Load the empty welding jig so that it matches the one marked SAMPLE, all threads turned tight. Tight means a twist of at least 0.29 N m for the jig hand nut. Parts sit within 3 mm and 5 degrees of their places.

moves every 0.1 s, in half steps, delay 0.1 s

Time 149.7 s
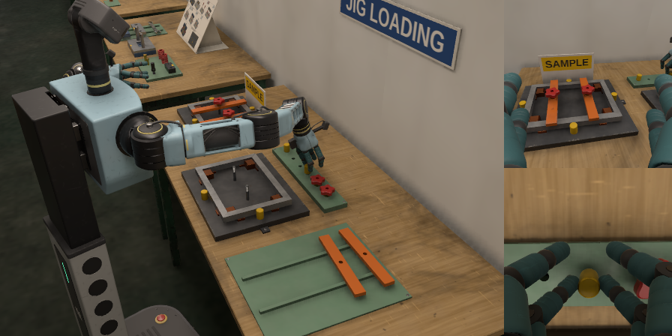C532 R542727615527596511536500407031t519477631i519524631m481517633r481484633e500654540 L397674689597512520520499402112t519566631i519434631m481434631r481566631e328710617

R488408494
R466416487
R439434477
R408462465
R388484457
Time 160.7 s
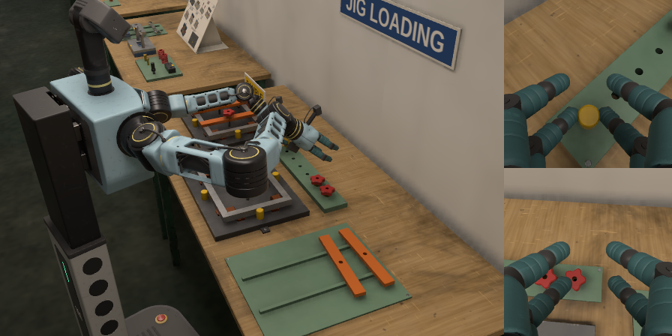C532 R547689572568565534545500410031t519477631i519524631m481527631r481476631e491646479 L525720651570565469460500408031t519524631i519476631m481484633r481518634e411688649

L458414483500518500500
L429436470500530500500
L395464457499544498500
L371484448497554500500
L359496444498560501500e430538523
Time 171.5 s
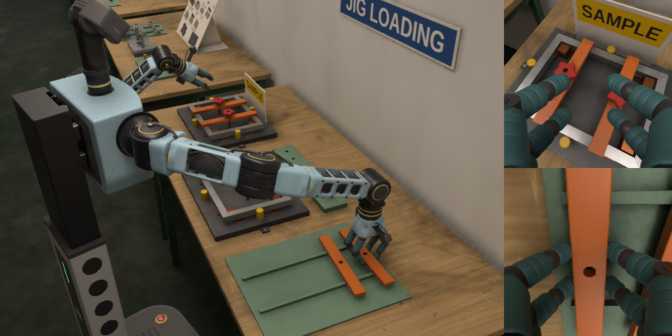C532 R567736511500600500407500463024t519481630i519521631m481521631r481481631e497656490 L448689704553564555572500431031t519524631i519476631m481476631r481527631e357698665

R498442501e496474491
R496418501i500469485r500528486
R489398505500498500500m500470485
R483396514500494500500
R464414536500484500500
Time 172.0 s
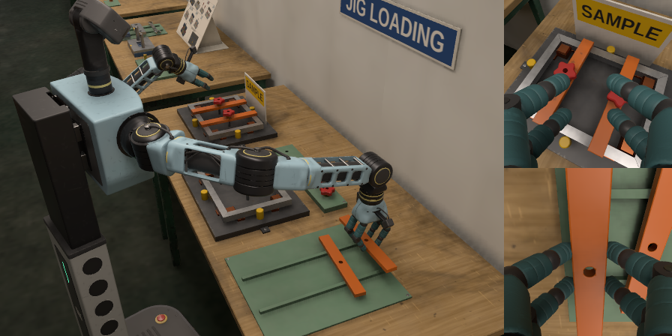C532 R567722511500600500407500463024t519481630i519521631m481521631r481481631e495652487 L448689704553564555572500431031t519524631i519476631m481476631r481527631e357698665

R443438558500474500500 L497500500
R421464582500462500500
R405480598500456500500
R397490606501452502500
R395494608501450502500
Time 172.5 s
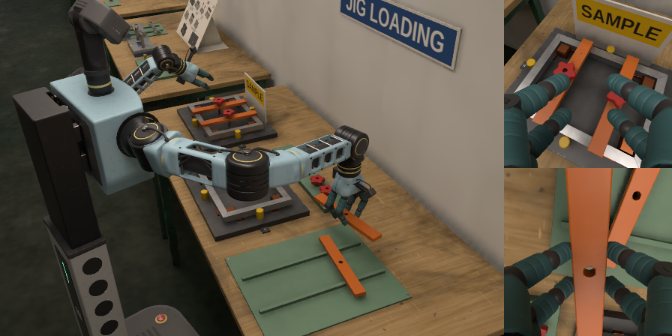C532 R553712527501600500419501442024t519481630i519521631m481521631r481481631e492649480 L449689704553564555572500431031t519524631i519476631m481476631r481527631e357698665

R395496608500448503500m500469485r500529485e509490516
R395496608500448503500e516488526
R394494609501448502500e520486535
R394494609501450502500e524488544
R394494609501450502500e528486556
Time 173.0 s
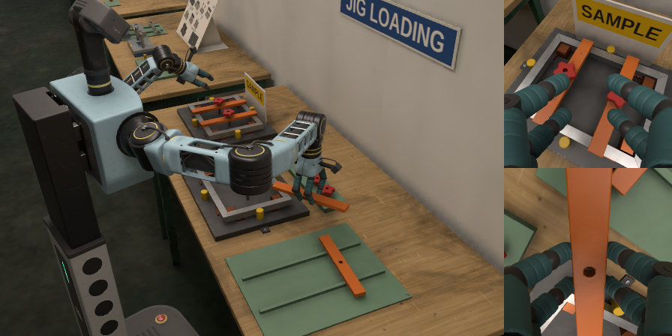C532 R531712551501600499447500415024t519481630i519521631m481521631r481481631e493648483 L449689704553565555572500431031t519524631i519476631m481476631r481527631e357698665

R394494609501450502500e531486567
R394496609501448502500e531484577
R394496609501448502500e529486585
R394496606501448502500e526486597
R394496606501450502500e521490608
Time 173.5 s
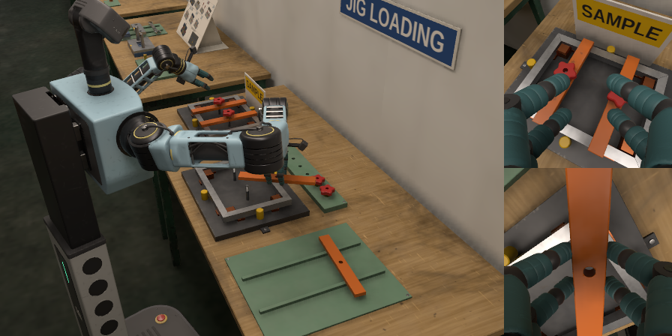C532 R509712575501600499483499401024t519481630i519521631m481521631r481481631e500644498 L448689704553565555572500431031t519524631i519476631m481476631r481527631e357698665

R394494606501450502500e514490615
R392496607501450502500e506492621
R396498605501450502500e497496623
R403502597503452500500e490502616
R421514579504462502500e486508597
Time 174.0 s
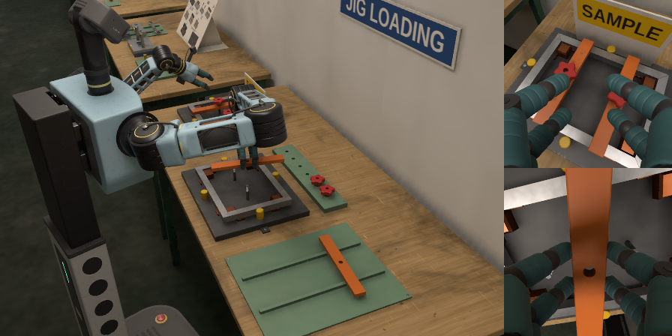C532 R487712598501600499521499402024t519481630i519521631m481521631r481481631e503642523 L448689705553565555572500431031t519524631i519476631m481476631r481527631e357698665

R441526555504472502500
R465532530
R484528512501492502500
R494516502
hold
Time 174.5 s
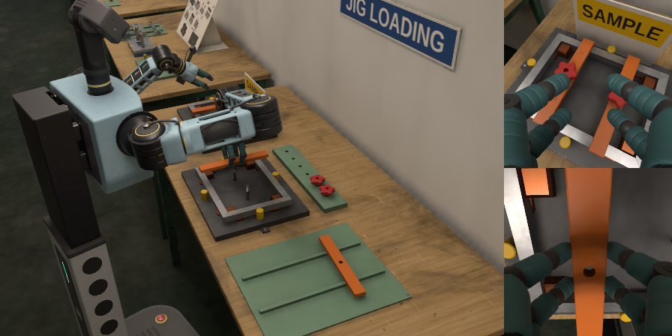C532 R477719608500600499536499407024t519481630i519521631m481521631r481481631e501645537 L448689705553565555572500431031t519524631i519476631m481476631r481527631e357698665

hold
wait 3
R499496496
R501496494
hold
R499496496
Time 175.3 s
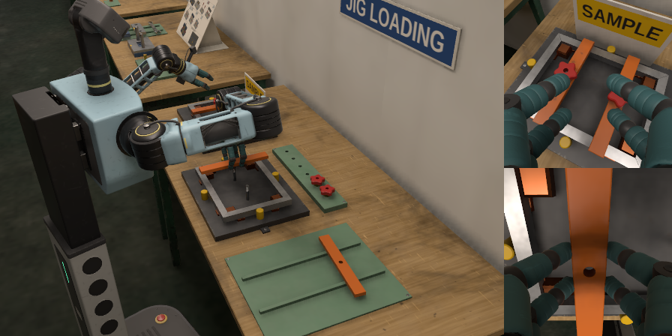C532 R477719608500600500536500407024t519481630i519521631m481521631r481481631e501645537 L448689705553565555572500431031t519524631i519476631m481476631r481527631e357698665

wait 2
R498496497
R498498497
R495502496
R495506496
R496508498
R498508497
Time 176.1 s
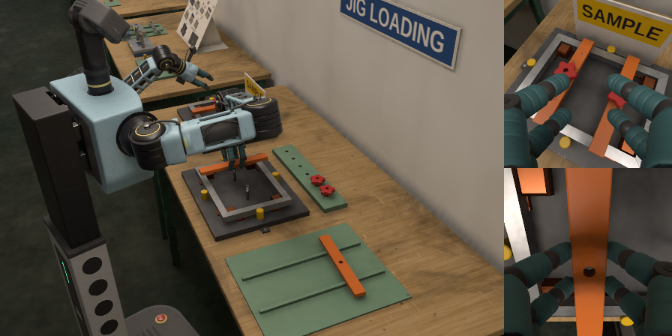C532 R477720608500600500536500407024t519481630i519521631m481521631r481481631e501646537 L448689705553565555572500431031t519524631i519476631m481476631r481527631e357698665

R500508497
R500508497
R499508498
R498508497
R498508497
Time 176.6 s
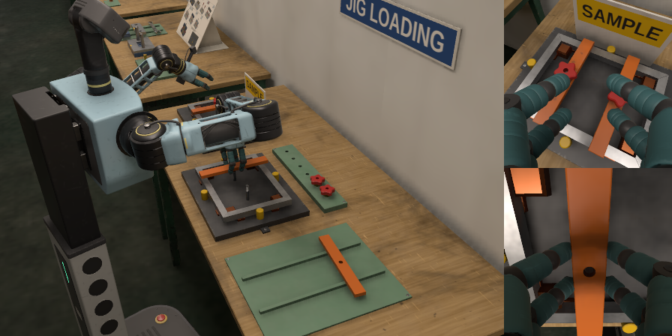C532 R477723608500600500537500407024t519481630i519521631m481521631r481481631e501647538 L448689705553565555572500431031t519524631i519476631m481476631r481527631e357698665

R498508497
R499510498
R500510497
R500508497
R498506497
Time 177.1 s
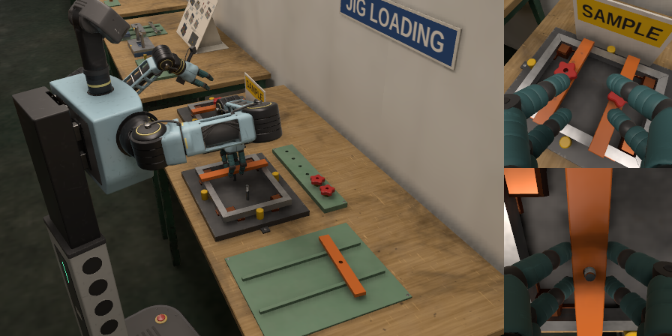C532 R477726608500600500536500407024t519481630i519521631m481521631r481481631e501649538 L448689705553565555572500431031t519524631i519476631m481476631r481527631e357698665

R498502497
hold
hold
R499502498t500509497i500483494m500483494r500516494
Rt500501500i500501500m500501500r500501500
Rt500498500i500502500m500502500r500498500
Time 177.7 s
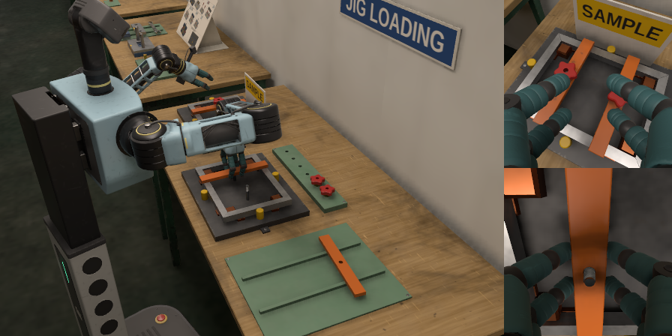C532 R477728608500600500536500407024t519481630i519521631m481521631r481481631e501650538 L448689705553564555572500431031t519524631i519476631m481476631r481527631e357698665

Rt500496500i500504500m500504500r500496500
Rt500493500i500506500m500506500r500492500
Rt500493500i500506500
Ri500503500m500503500
hold
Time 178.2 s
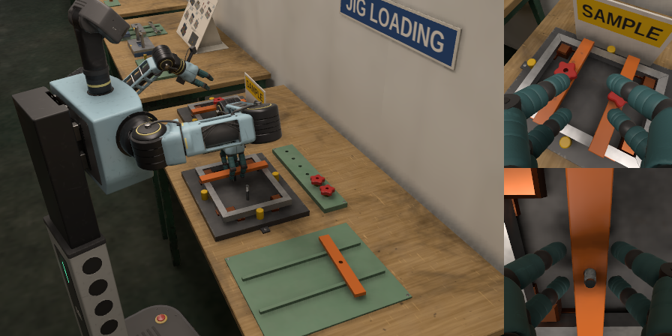C532 R477728608500600500537500407039t519473631i519528631m481528631r481473631e501650539 L448689705553565555572500431031t519524631i519476631m481476631r481527631e357698665

Ri500499500
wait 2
R498484497t500502500i500496499m500496499r500504499
R499468496t500505499i500491498m500491498r500509498
R501442494502502499500t500501500i500497500m500497500r500503500
R506426488500504500500t500499501i500503501m500502501r500497501
R519428469500514500500i500505501
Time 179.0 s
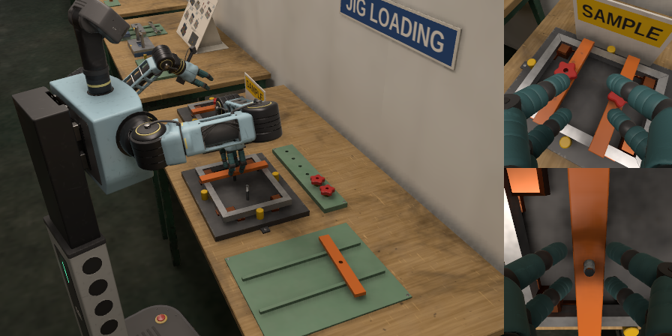C532 R477723607500600500536500407032t519475630i519523630m481523630r481477630e501648537 L448689705553564555572500431031t519524631i519476631m481476631r481527631e357698665

R536442444498524501500
R560466415500538500500m500502500e511478403
R578484389500550500500
R588498375498556501500
R590502368498558501500
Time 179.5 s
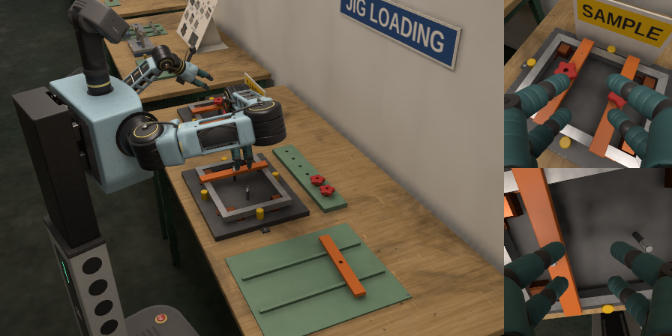C532 R486712595500600501516501401038t519473631i519527631m481527631r481473631e503642520 L448689705553564555572500431031t519524631i519476631m481476631r481527631e357698665

R591504370497558500500
R590504371497560500500
R590504371497560500500
R590504368497560500500
R590504368497560500500
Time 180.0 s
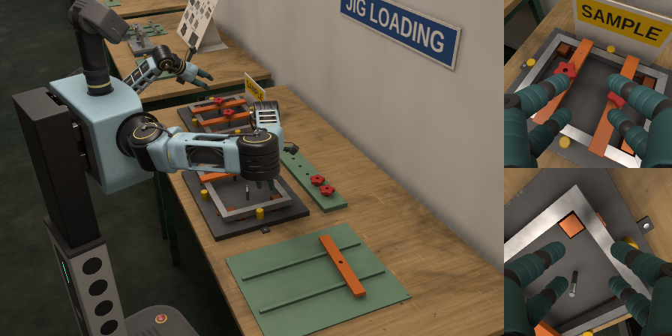C532 R506712566500600501472501404039t519473631i519527631m481528631r481473631e497646490 L448689704553564555572500431031t519524631i519476631m481476631r481527631e357698665

R590504368497560500500
R590504368497560500500
R590504371497558500500
R590504371497558500500
R588504370497560500500
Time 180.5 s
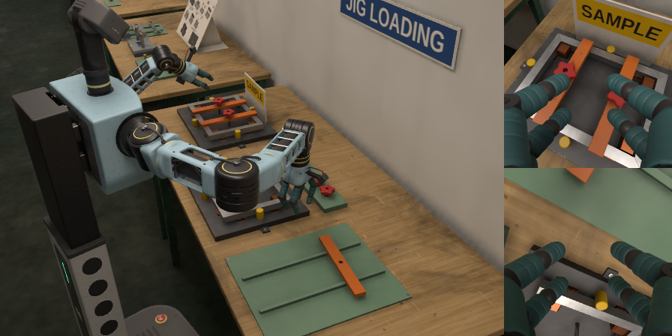C532 R526713538499600501433501426039t519473631i519527631m481528631r481473631e485651472 L448689704553564555572500431031t519524631i519476631m481476631r481527631e357698665

R588504370497560500500
R586506374497558500500
R574518390496550498500
R558532413498540497500
R536550444498524497500
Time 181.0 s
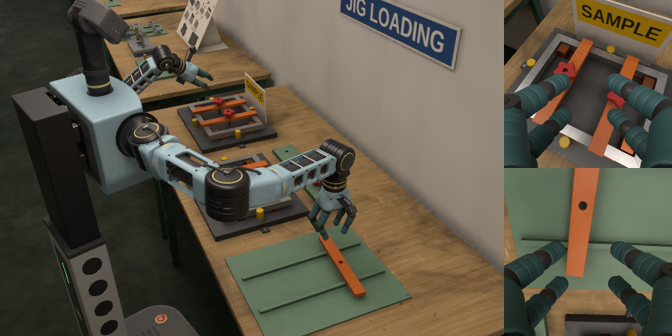C532 R545715511499600501408499461039t519473631i519527631m481528631r481473631e481653468 L448689704553564555572500431031t519524631i519476631m481476631r481527631e357698665

R518560470498512497500
R505556489
R499544496499502498500
R497524500
hold
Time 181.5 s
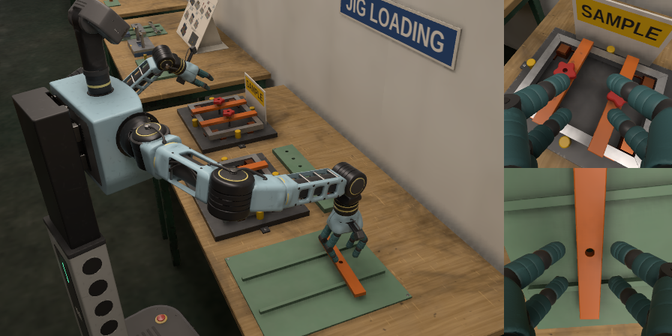C532 R550726503500600500404500472039t519473631i519527631m481528631r481472631e483654470 L448689704553564555572500431031t519524631i519476631m481476631r481527631e357698665

hold
hold
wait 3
R497498502
hold
hold
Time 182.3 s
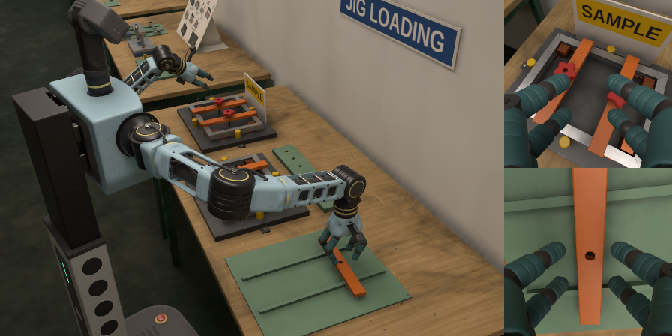C532 R550728504500600500404500472039t519473631i519527631m481528631r481472631e483654470 L448689704553564555572500431031t519524631i519476631m481476631r481527631e357698665

hold
R497508500
R497520500
R497530500
R497532500
R497528500
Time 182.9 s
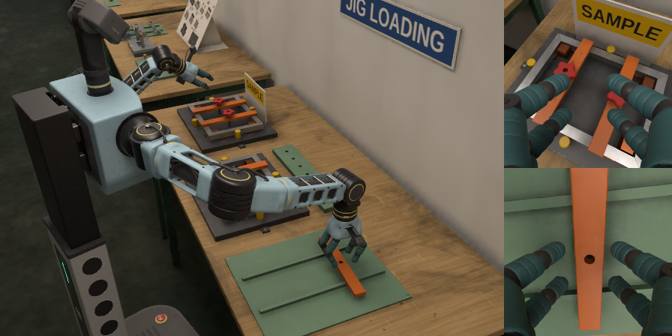C532 R550731504500600500404500472039t519473631i519527631m481528631r481472631e484654471 L448689704553564555572500431031t519524631i519476631m481476631r481527631e357698665

R497520500
R497510500
hold
hold
hold
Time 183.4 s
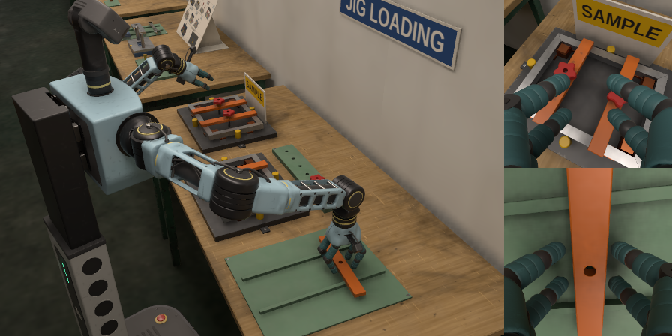C532 R550735504500600500404500472039t519473631i519527631m481528631r481472631e485655472 L448689704553564555572500431031t519524631i519476631m481476631r481527631e357698665

Rt500506500i500490500m500489500r500510500
hold
Rt500506500i500495500m500495500r500505500
Rt500506500i500501500m500501500
Rt500505498i500491497m500491497r500509497
Rt500513495i500477492m500476491r500522492
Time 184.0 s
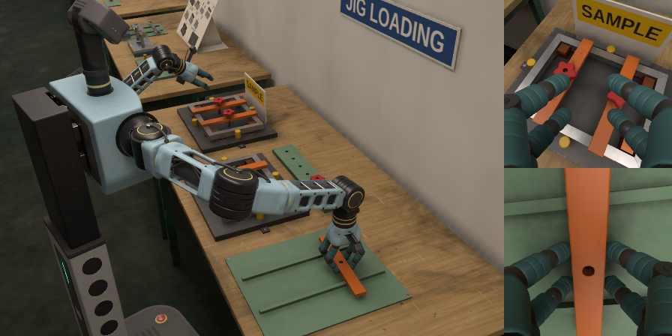C532 R550735504500600500404500472027t519479632i519523631m481523632r481478632e485655471 L448689704553564555572500431031t519524631i519476631m481476631r481527631e357698665

Rt500519491i500467484m500466483r500531485
Rm500467484
R498492501i500469485m500468484
R498480501r500531485
R498458501t500519492i500468484m500467483r500532484
R497428500
R494402505500498500500
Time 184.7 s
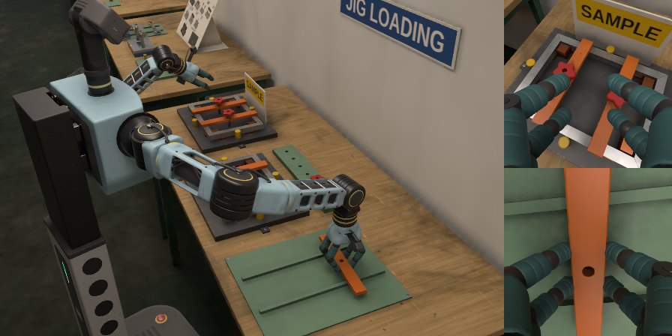C532 R550733504500600500404500472024t519480630i519520631m481520631r481480631e484654471 L449689704553565555572500431031t519524631i519476631m481476631r481527631e357698665

R488392511500494500500
R474404529500482500500
R453428554500466500500
R431456582500450500500
R414476604500436500500
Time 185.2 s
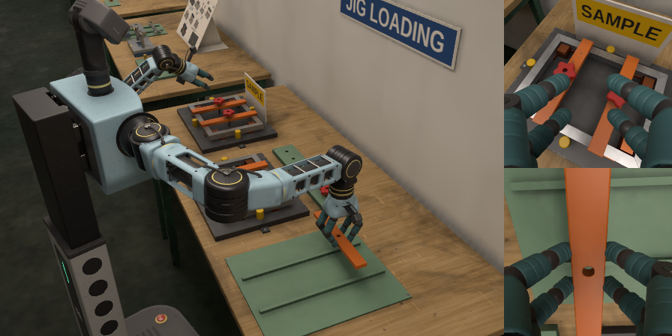C532 R546714508500600500407500463024t519480630i519520631m481520631r481480631e481653468 L449689704553564555572500431031t519524631i519476631m481476631r481527631e357698665

R404488613498428501500
R401494619498426501500
R399496620501426502500
R397496621501424502500
R396494619501424502500e543488550 Le500500500
